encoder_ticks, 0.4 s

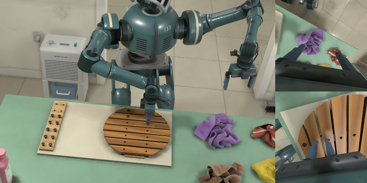R joints 99 25 -110 103 -85 72 -1, 425 -70 838, -1 1 -100, 97 -24 -1, 26. L joints -30 129 32 100 122 -80 28, 436 339 1017, 0 0 -100, 0 100 0, 110. Torso joints 323. Base. Camera 1766 -458 2218, -73 18 -66, 18 98 6
3172,2333,793,3216,1082,2866,2037,26,1704,3515,2409,3188,3436,1135,2368,110,323,0,0,2048

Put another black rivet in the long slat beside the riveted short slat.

3212,2473,784,3320,1070,2891,2002,27,1704,3516,2410,3186,3437,1133,2367,110,323,0,0,2048
